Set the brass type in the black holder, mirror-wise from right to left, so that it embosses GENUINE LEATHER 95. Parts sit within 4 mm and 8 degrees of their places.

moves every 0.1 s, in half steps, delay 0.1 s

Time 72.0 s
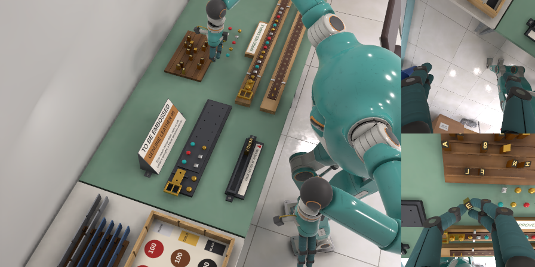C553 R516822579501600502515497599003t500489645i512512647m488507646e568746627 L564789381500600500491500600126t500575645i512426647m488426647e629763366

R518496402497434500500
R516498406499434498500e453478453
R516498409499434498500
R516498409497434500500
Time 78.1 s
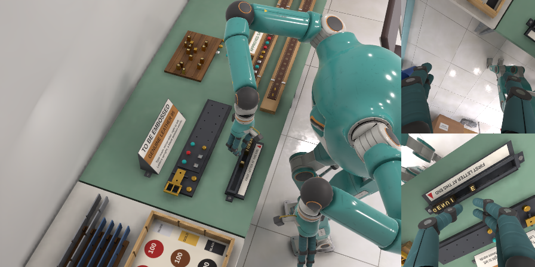C553 R534828484498600493428493431018t500482646i512516647m488516647e532748560 L564789381500600500491500600126t500575645i512426647m488426647e629763366

R471490621503466500500e517496619
R471490621503462500500
R471490621504460502500
R472494623504458502500
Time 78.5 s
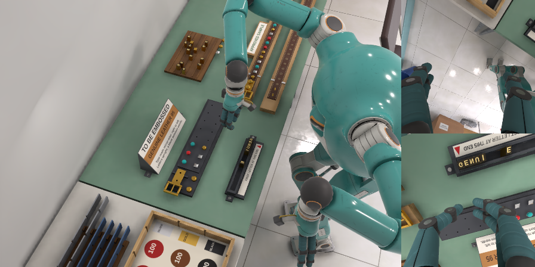C553 R528825510499600493448494415017t500482646i512516647m488516647e536747586 L564789381500600500491500600126t500575645i512426647m488426647e629763366

R472496623503456500500e549508601
R472498623503454500500e555506593
R471500621503454500500e558508584
R471500621503454500500
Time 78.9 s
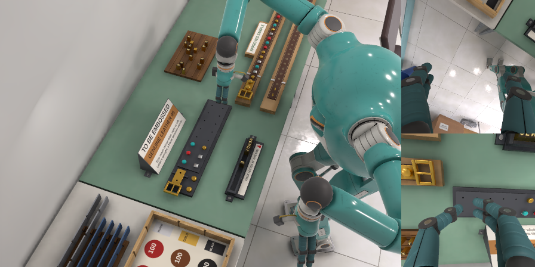C553 R521824540501600495483495402017t500482646i512516647m488516647e550750613 L564789381500600500491500600126t500575645i512426647m488426647e629763366

R472502623503454500500
R472502623503454500500
R474504622503456500500
R474506622503456500500
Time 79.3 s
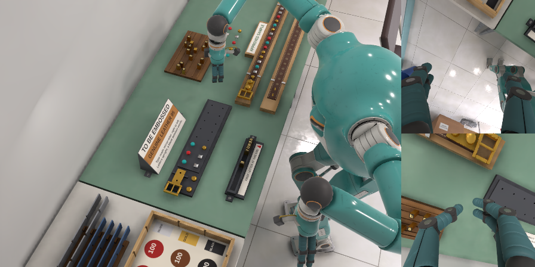C553 R515824567502600496517495402017t500482646i512516647m488516647e563753627 L564789381500600500491500600126t500575645i512426647m488426647e629763366

R472508623501458502500e546502531
R473510620501462502500
R473512620503466500500
R474514619502468499500
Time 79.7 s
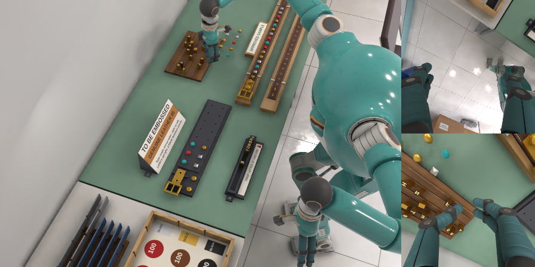C553 R509826590503600496542496409017t500482646i512516647m488516647e570754632 L564789381500600500491500600126t500575645i512426647m488426647e629763366

R478514599500474500500
R483514574501482502500
R489518545501488502500
R494520521
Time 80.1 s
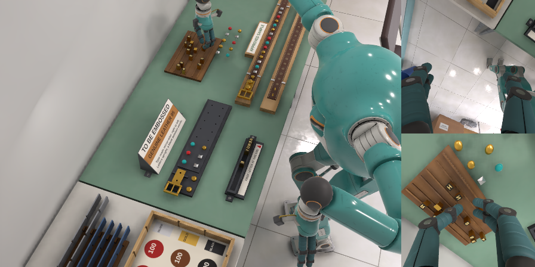C553 R504829613504600497559496419017t500482646i512516647m488516647e573756634 L564789381500600500491500600126t500575645i512426647m488426647e629763366

R498514507502496499500
R500508503
R500504500501500502500
hold
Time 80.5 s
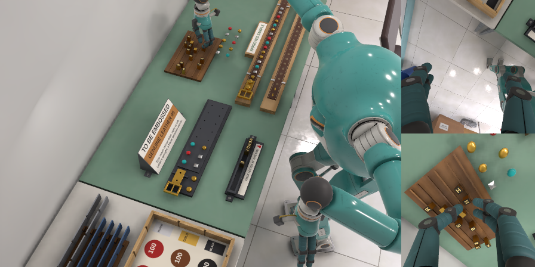C553 R504832615504600498561496421017t500482646i512516647m488516647e572757634 L564789381500600500491500600126t500575645i512426647m488426647e629763366

hold
hold
hold
R497506500499500498500
R496514501
